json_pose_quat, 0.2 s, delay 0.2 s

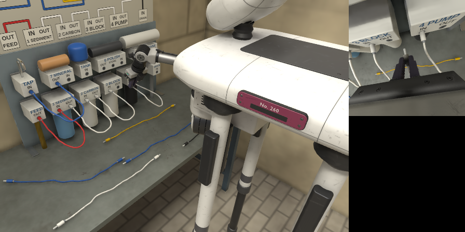R 832 -151 225, 44 -1 -90, -2 -100 0, 13. Base. Camera -154 637 855, 54 -63 -55, -74 -67 3
{"arm": {"position": [0.832, -0.151, 0.225], "rotation": [0.004, 0.974, -0.008, 0.226], "gripper": 0.013}, "base": [0.000, 0.000, 0.000]}

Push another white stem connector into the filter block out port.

{"arm": {"position": [0.849, -0.119, 0.217], "rotation": [0.000, 0.975, -0.009, 0.223], "gripper": 0.000}}
